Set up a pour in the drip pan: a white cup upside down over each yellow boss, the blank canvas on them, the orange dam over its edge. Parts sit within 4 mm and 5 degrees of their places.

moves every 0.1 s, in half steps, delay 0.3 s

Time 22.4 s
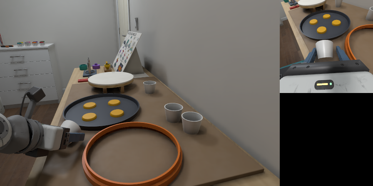C521 R451570357526554580595500470067e393461336

R500498500500500500497
hold
R500500500498502499497
R500500500
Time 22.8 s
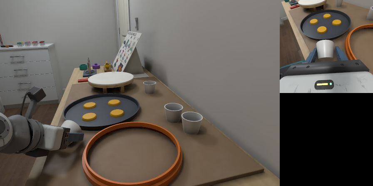C521 R451570357525555580595500470061e393461336

R500500500500500500497
hold
hold
hold
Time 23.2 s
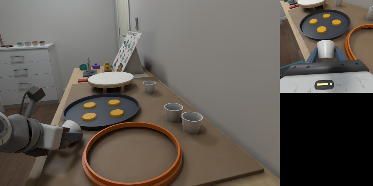C521 R451570357526555579595500469056e392460336

hold
R499474502490490503500
R499450502480480503500
R501444506475476504500
R504452508473474503500
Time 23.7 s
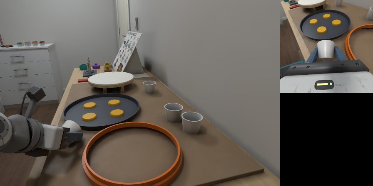C521 R451568357523557579596500472055e392459338

R509462511472474502500
R508472516472474502500
R512482518473474500500
R516492522471474499500
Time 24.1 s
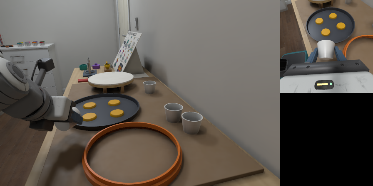C521 R452559358509570571599498489055e388452344

R518496523471474499500
R518496523472474497500
R519496521474474496500
R519496521472474495500
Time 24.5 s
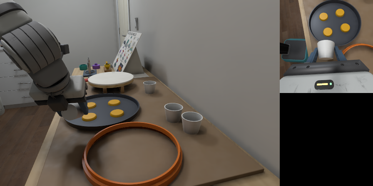C521 R455555363496585552599498511055e389448356

R518496523473474493500
R519494521473474490500
R519494521473474490500
R521494522473474490500
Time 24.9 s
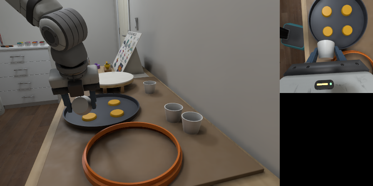C521 R459555367491593535596498529055e390447362

R521496522474474489500
R520496524475474487500
R520494524476476485500
R521494522477476484500
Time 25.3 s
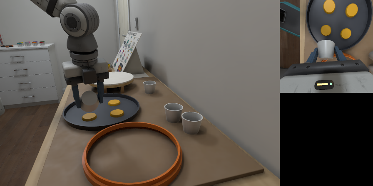C521 R464554372494599513588499548055e389445370

R521494522477474484500
R521494522478474482500
R521494525480474480500
R521494525480474480500
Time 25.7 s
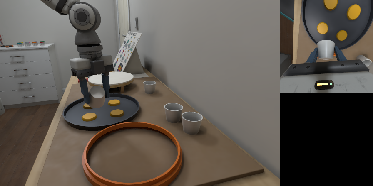C521 R468553377505600495577500564055e388444378

R521494525481474479500
R523494524481474479500
R523492524482474477500
R521494525483474476500
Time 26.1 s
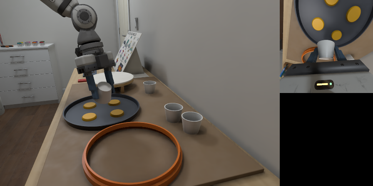C521 R473552383521596482563501578055e385442384

R521498525483476476500
R520504524485476477500
R518516520485476480500
R512528514487478481500
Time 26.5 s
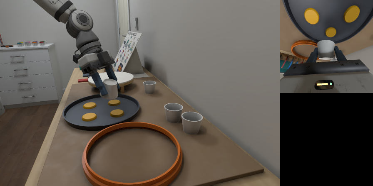C521 R477551388542588476547502588055e382440388

R509540509493484483500
R504544505497488488500
R502528501497492493500
R500508500
